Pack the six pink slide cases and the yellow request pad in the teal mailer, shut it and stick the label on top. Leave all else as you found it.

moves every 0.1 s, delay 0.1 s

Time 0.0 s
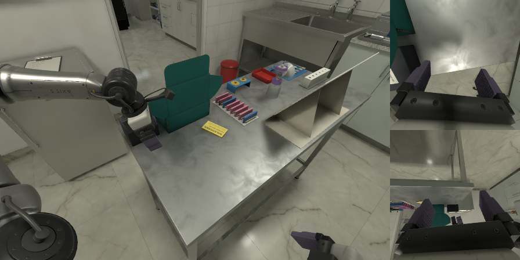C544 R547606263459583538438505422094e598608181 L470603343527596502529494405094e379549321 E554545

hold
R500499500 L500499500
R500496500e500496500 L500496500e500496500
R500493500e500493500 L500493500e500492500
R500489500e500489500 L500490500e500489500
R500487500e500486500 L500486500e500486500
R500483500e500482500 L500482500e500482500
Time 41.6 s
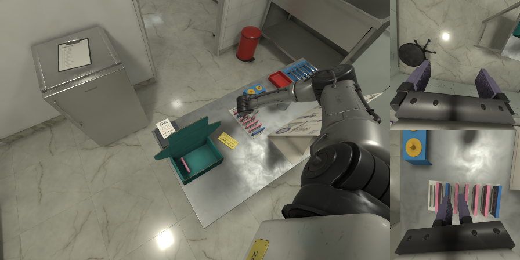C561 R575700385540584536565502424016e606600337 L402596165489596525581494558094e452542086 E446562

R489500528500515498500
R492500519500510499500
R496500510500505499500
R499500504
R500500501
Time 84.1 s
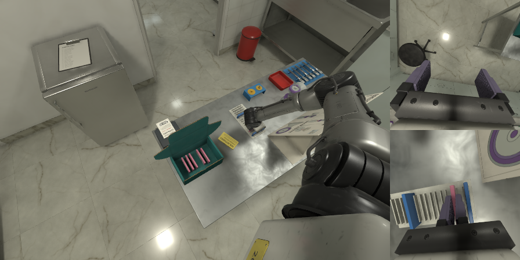C561 R588709367543587525549501413007e609604334 L402596165489596525581494558094e452542086 E446562

R482476491500487500500
R475484486500484500500
R474489486500482500500
R473491486500481500500
R473491486500481500500
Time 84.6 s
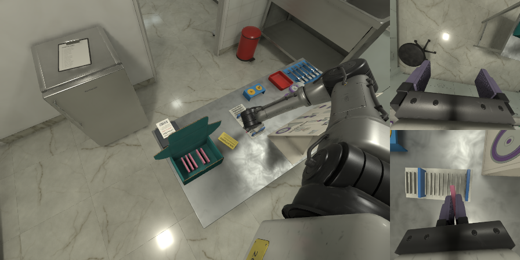C561 R577698361535587535570500429007e611595336 L402596165489596525581494558094e452542086 E446562

R472491486500481500500
R472491486500481500500
R472491485500481500500
R473492485500482500500
R472492485500482500500
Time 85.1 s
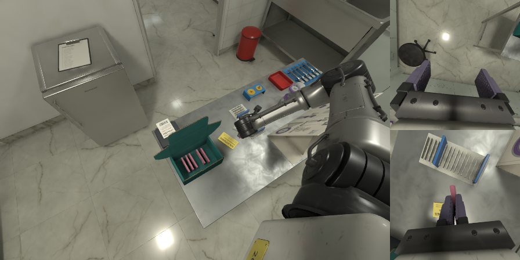C561 R562693353521587546591500458007e610596336 L402596165489596525581494558094e452542086 E446562

R472491485500481500500
R472491485500481500500
R473491485500481500500
R470493483500481500500e493508501
R467495481500481501500
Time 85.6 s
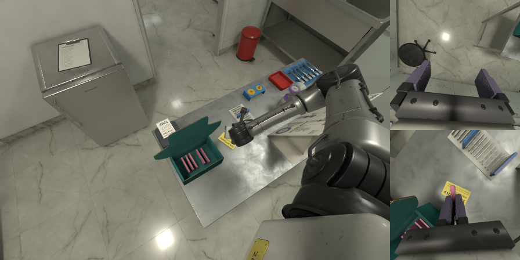C561 R547689345504587550600500493007e609599336 L402596165489596525581494558094e452542086 E446562

R462497479500482501500
R459500476500482500500
R454502474500482500500
R452504473500482500500
R452505473500482500500e472531495
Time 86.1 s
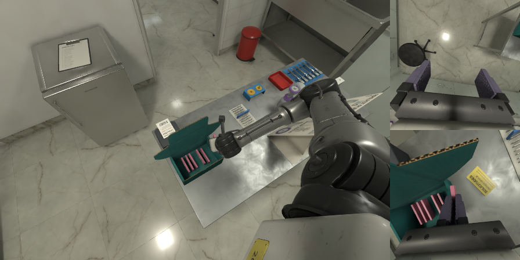C561 R524688332486586548596500527007e602611334 L402596165489596525581494558094e452542086 E446562

R454505474500483500500e471527495
R463504480500487501500e476521495
R474503485499491500500
R487502492499495500500
hold
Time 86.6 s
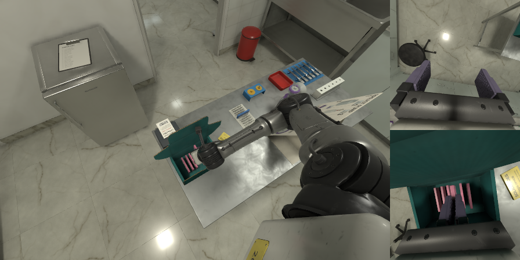C561 R505691321475587543587500549007e588625332 L402596165489596525581494558094e452542086 E446562

R500500500
hold
hold
R500514501
R499528502
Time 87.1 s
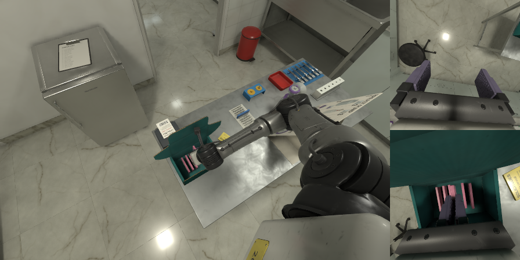C561 R504691321475587543587501550007e588625332 L402596165489596525581494558094e452542086 E446562

R499535502
R499535502
R499532502e492512492
R500528501e492510493
R500519501
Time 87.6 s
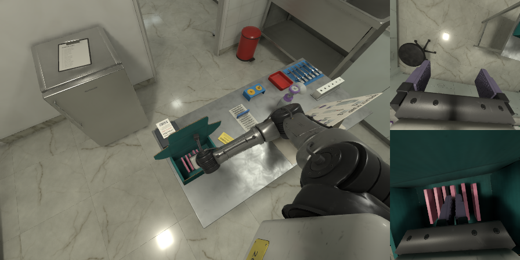C561 R504709322475587543587500550007e585632327 L402596165489596525581494558094e452542086 E446562

R500510500500500500510
R500503500500500500506
R500501500
hold
hold
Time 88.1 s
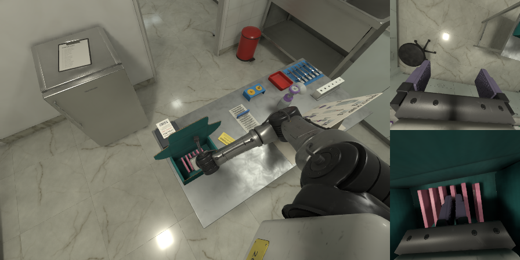C561 R504714323475587543587500550012e583634325 L402596165489596525581494558094e452542086 E446562

hold
hold
hold
hold
R500486499
R501472498500500500540
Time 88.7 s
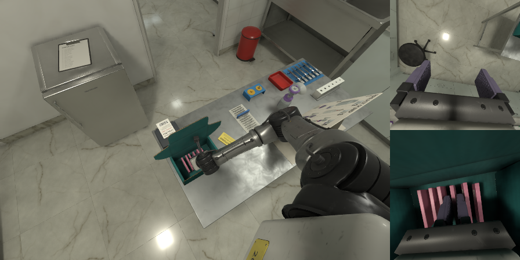C561 R504714323475587543587500550013e583634325 L402596165489596525581494558094e452542086 E446562

R502461499500500500540
R504459500500500500540e508481514
R515466507501499500540
R528477516501498500540
R539488521500497500540
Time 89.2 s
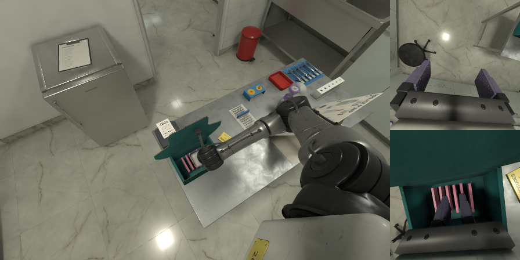C561 R506695323474586543586500550026e589625331 L402596165489596525581494558094e452542086 E446562

R542493524500497500540
R543496524500496500535
R543499524500495500500
R541505526501492501500
R537512526501489501500
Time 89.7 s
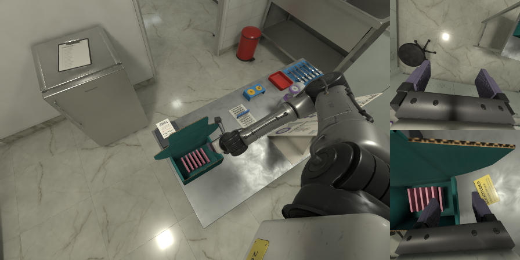C561 R529691335471586542583500556071e605604336 L402596165489596525581494558094e452542086 E446562

R530521524501486501500
R522526521501485501500
R513523514501488500500
R508517508501491500500
R503509504
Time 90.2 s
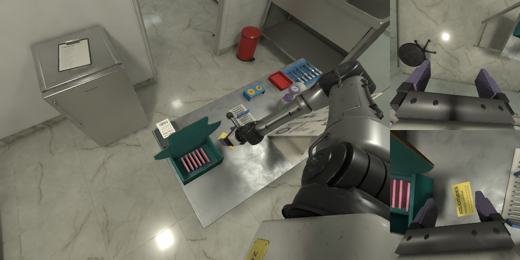C561 R543702347461585535567500574079e610597336 L402596165489596525581494558094e452542086 E446562

R501503502
R500500501500500500500
hold
hold
R501509503500501500500
R502518505
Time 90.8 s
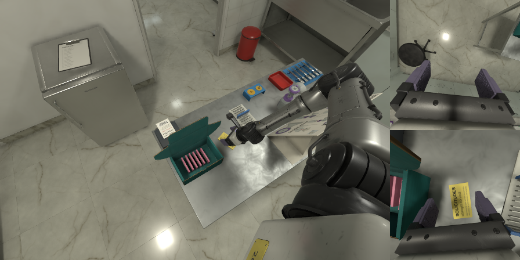C561 R544704348459585534564500577079e610598335 L402596165489596525581494558094e452542086 E446562

R502522504500501500500e494516497
R502521502500501500500
R501518502500501500500
R501515500
R500509500
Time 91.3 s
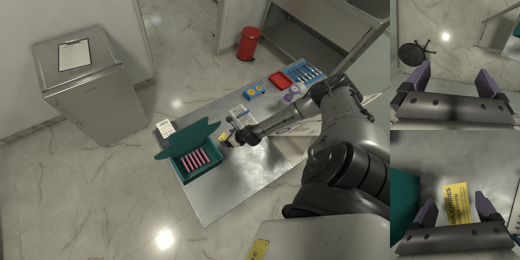C561 R545714350460585534565500576079e608606333 L402596165489596525581494558094e452542086 E446562

R500504500
hold
hold
R500500500500500500460
R500500500500500500460
R500500500500500500460
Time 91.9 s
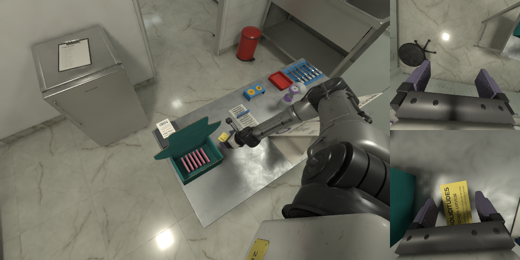C561 R545717350460585535565500576079e607609332 L402596165489596525581494558094e452542086 E446562

hold
R500500500500500500460
R500500500500500500460
R500500500500500500460
R500500500500500500490
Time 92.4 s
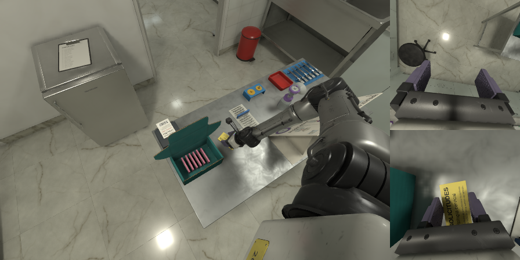C561 R545717350460585535565500576054e607609332 L402596165489596525581494558094e452542086 E446562

R500500500500500500490
R500500500500500500490
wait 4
R500487500
R499473499500501500500
R497463496500504500500
R492459490500507500500
R487458484500511500500
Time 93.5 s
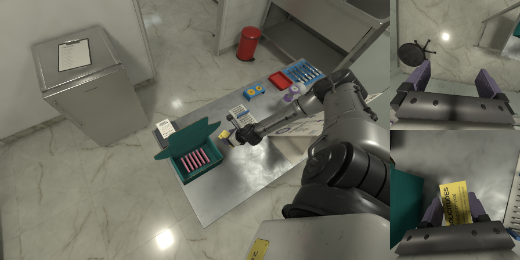C561 R545707349461585536567500574054e609601335 L402596165489596525581494558094e452542086 E446562

R483460480500514500500
R475469476500513500500
R468479474500511500500
R460490474500507501500e482531499
R457499475500504500500
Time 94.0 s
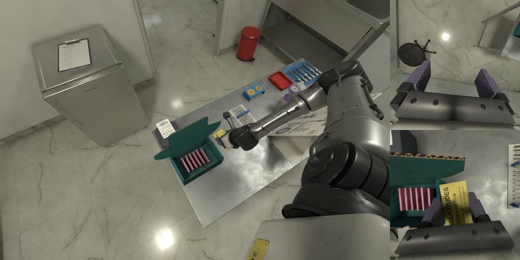C561 R533689338470585543582500558054e608598337 L402596165489596525581494558094e452542086 E446562

R456503475500503500500
R457504475500503500500
R457505476500503500500
R459504477500503500500
R468503481500503501500e471527491
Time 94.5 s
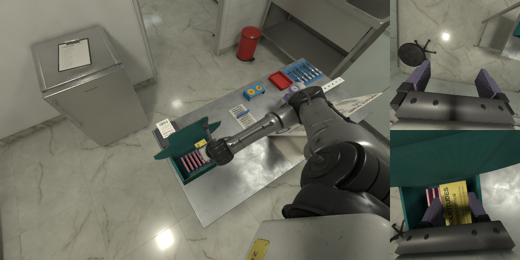C561 R510690325473585545585500552054e593621333 L402596165489596525581494558094e452542086 E446562

R478502487
R489501494
R496501498
hold
hold
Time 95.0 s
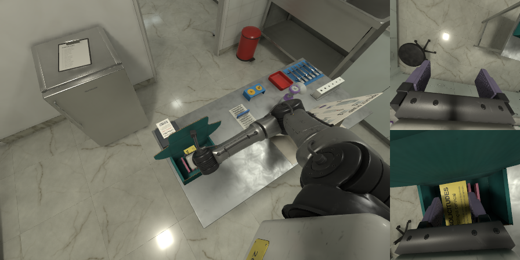C561 R500691319473585546587500550054e584629329 L402596165489596525581494558094e452542086 E446562

hold
R499511502
R498522503
R498528503
R499528502
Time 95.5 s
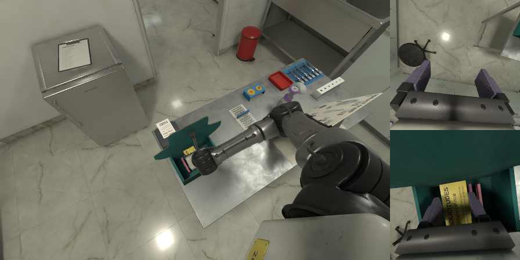C561 R499697320473585546587500550054e583631328 L402596165489596525581494558094e452542086 E446562

R500526501
R500521501
R500513500
R500507500500500500510
R500503500
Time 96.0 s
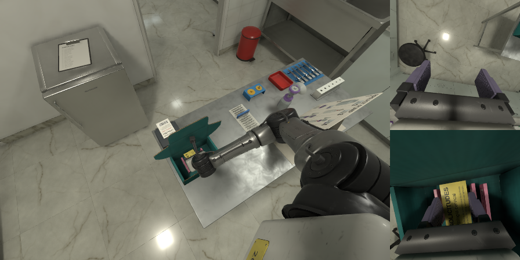C561 R499708320473585546587501550054e582636324 L402596165489596525581494558094e452542086 E446562

R500501500
hold
hold
hold
hold
hold
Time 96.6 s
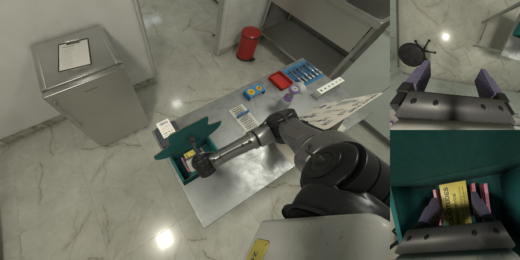C561 R499708320473585546587500550064e581636324 L402596165489596525581494558094e452542086 E446562

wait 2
R500488499e500494506
R501475499
R501466499
R503464496
R507465488
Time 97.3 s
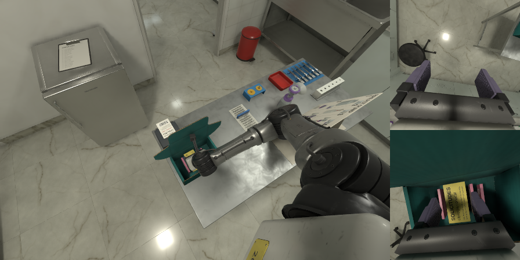C561 R499699320473585546587501550064e583632327 L402596165489596525581494558094e452542086 E446562

R511470481
R512479480
R509487484e502499500
R505494491
hold
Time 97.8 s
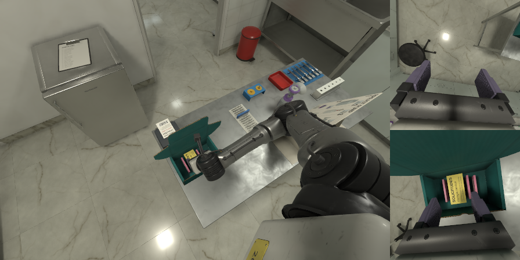C561 R503686312473585546587501550064e587629328 L402596165489596525581494558094e452542086 E446562

hold
hold
L500500501
L501500504502500499500
L502501509505501498500
L503501516509502497500e496502501
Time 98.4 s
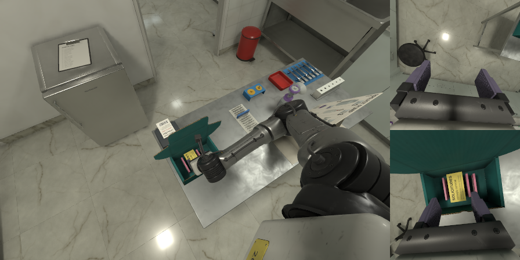C561 R504685311473585546587500550064e587629329 L402596166490596526581493558094e452543086 E446562

L504501524513502496500e493504502
L505499530516501494500e490508502
L505497534520500493500e489512503
L504493538523500492500e488513503
L503490541526498491500e486515505
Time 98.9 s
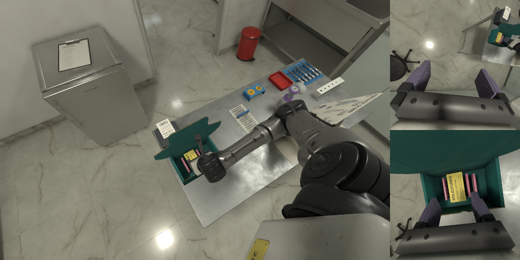C561 R504685311473585546587500550064e587629328 L405596179499587550581471551094e447547087 E446562

L501486544528496490500e485516505
L498482543529493489500e484519506
L492479541530490487500e483520507
L485478537530486486500e484521507
L477481532528482484500e483525509
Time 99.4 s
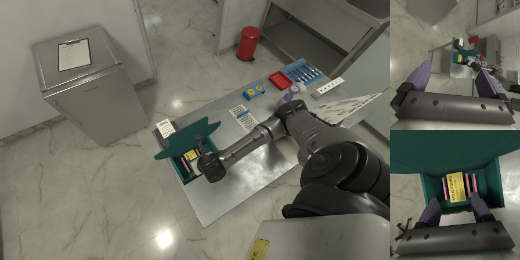C561 R504685311473585546587500550064e587629329 L404588202506550586567434534094e439556090 E446562

L471485527526479483500e483526511
L465492522523476481500e483526511
L460503515519473478500
L459514510514472476500
L461528506508472474500e486530515
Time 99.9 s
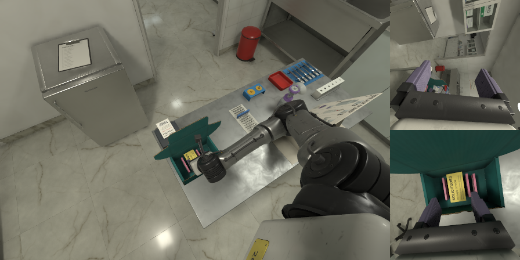C561 R504685311473585546587500550064e587629328 L388582215477510597528405517094e430570095 E446562

L466540502503473473500e488531514
L474553498498474470500e490530514
L485559497494476469500e491529515
L497565496489480468500e492528516
R500500500 L508567496487484468500e493527516
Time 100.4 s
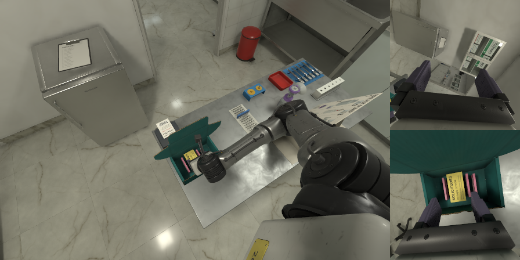C561 R504685311473585546587500550064e587629329 L372605216442530576469406514094e424585103 E446562

L518565495485488468500e494526517
L527559495484491469500e496525515
L534551495485494470500e497522514
L538545495485497472500e498520513
L538537495486500474500e498518513
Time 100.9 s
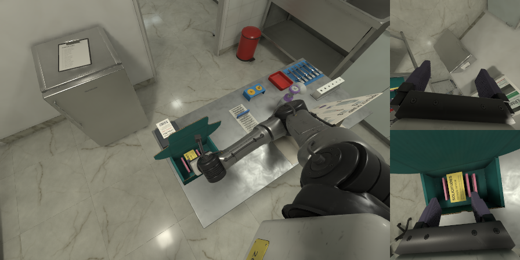C561 R504685311473585546587500550064e587629328 L383638213461577550420445523094e421599111 E446562

L537529495487501477500e499516512
L534521495489502480500e500514510
L530515496491503483500e500512508
L524511496493503486500e500510507
L518508497494502490500
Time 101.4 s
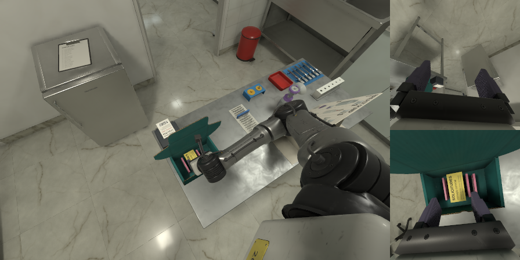C561 R504685311473585546587500550064e587629328 L402653211498595530406487533094e421607117 E446562

L512505498496501493500
L507502499498501496500
hold
hold
hold
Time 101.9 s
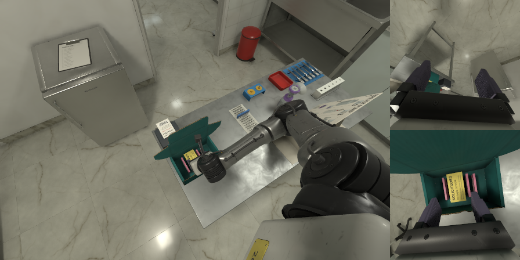C561 R504685311473585546587500550064e587629329 L408655209509597524407500536094e421609118 E446562

hold
R499500500 B500500499
R498500499 B500500498
R497500499 B500500496
R496500499500499500500 B500500495
R495500499500498500500 B500500493
R494500498 B500500492
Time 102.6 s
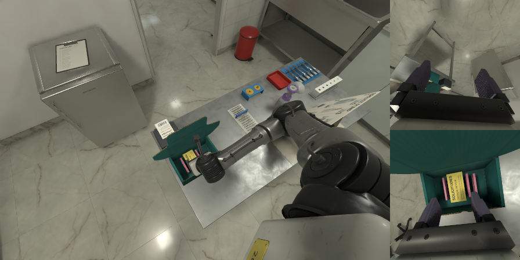C561 R503685310473585546586500551064e585630328 L408655209509597524407500536094e421609118 E446562

R493500498500498500500 B500500491
R493500498 B500500490
R492500497500498500500 B500500488
R491500496500497500500 B500500487
R490500496500497500500 B500500486
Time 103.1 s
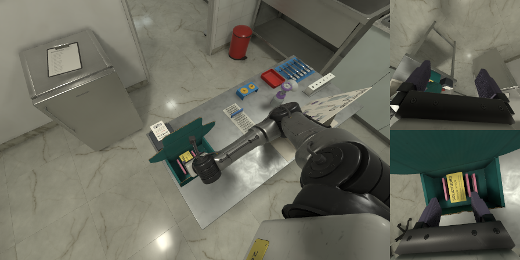C561 R499685309471585545584500554064e582632328 L408655209509597524407500536094e421609118 E446562

R489500496500497500500 B500500485
R489500496500497500500 B500500484
R488500495500496500500 B500500483
R487500494500496500500 B500500482
R487500494500496500500 B500500481
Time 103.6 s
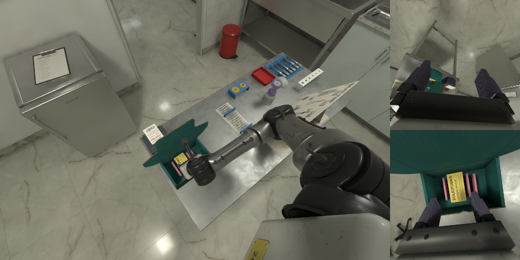C561 R493685307468585543581500559064e577634327 L408655209509597524407500536094e421609118 E446562

R486500494500496500500 B500500480
R486500494500496500500e486502500 B500500479
R485500493500496500500 B500500478
R485499493500495500500 B500500478
R485500491500495500500 B500500478
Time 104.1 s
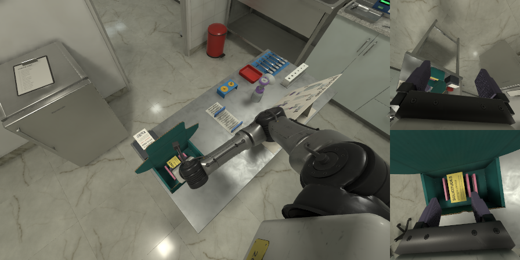C561 R485685303465585540576500565064e570636326 L408655209509597524407500536094e422609117 E446562

R485500491500495500500 L500500500 B500500477
R484500491500495500500 B500500476
R485500491500495500500 B500500476
R485500490500496500500 B500500476
R485500489500495500500 B500500475
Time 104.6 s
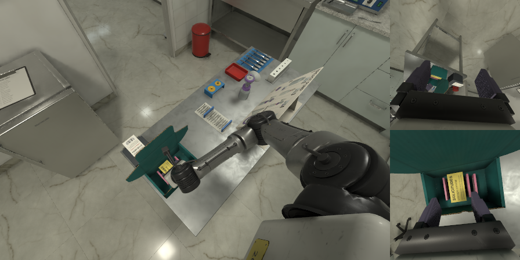C561 R476685298462585537569500572064e563639324 L408655209509597524407500536094e422609117 E446562

R484500490500495500500 B500500475
R485500490500495500500 B500500475
R485500489500495500500e485501498 B500500475
R485500488500495500500 B500500475
R485499488499495500500 B500500475
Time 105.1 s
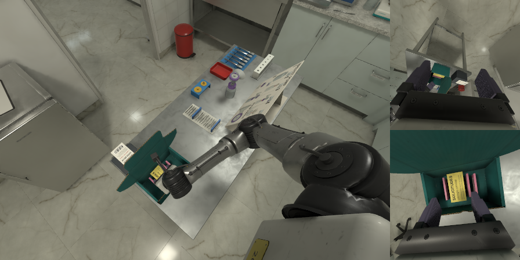C561 R468685293459585534562500578064e555641322 L408655209509597524407500536094e422609117 E446562

R486500488499495500500 B500500476
R486500488500495500500 B500500476
R487500488500495500500 B500500476
R488500488500495500500 B500500476
R488500489500496500500 B500500477
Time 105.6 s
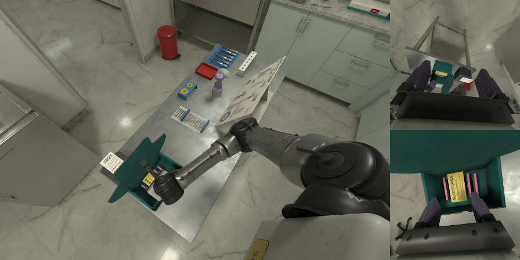C561 R461685286456585529555500584064e548642319 L408655209509597524407500536094e422609117 E446562

R488500488500496500500 B500500478
R488500488500496500500 B500500479
R489500488500495500500e488500497 B500500479
R490500489500496500500e488499498 B500500480
R491500490500496500500 B500500481
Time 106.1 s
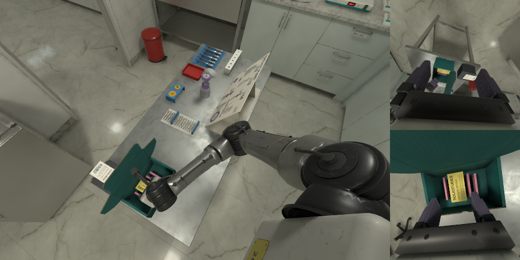C561 R454685280454585525548500588064e542643316 L408655209509597524407500536094e422609118 E446562

R491500489500496500500 B500500482
R492500490500497500500 B500500483
R493499491500497500500 B500500484
R493500491500497500500 B500500485
R493500492500497500500 B500500485
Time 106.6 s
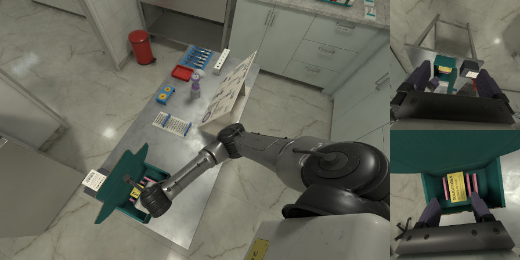C561 R450685274452585522542500591064e537644314 L408655209509597524407500536094e421609118 E446562

R494500492500497500500 B500500487
R495499493 B500500488
R496500493500498501500 B500500490
R496500495500498501500 B500500491
R497500495500498500500 B500500492
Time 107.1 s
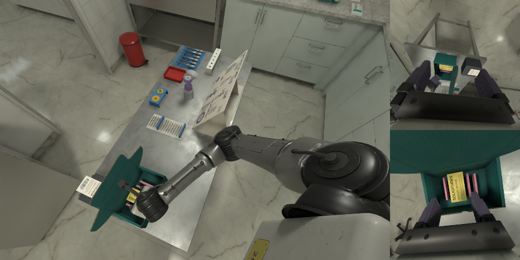C561 R447685270451585520538500593064e534644311 L408655209509597524407500536094e421609118 E446562

R497500496 B500500493
R497500497500499500500 B500500495
R498500498 B500500496
R499500498
hold
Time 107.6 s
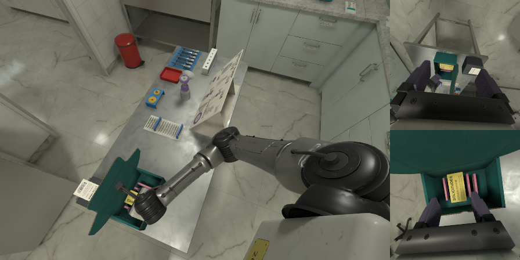C561 R445685269450585519536500593064e533644310 L408655209509597524407500536094e421609118 E446562

hold
hold
hold
E512501
E536502
E569505
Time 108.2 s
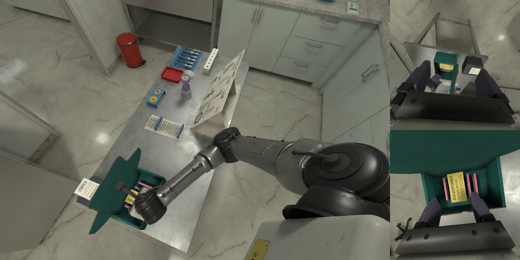C561 R446685270451585520538500592064e534644309 L408655212510597524407500538094e418609120 E448562

E602507
E628509
E644510
E647510
E638509
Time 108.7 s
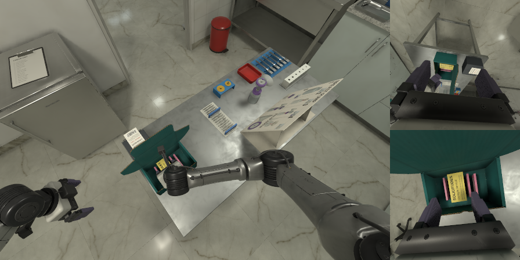C564 R478684295471585545584500555064e573644278 L413654269522597514445500583094e370608188 E482564

E617508
E586506
E550504
hold
hold
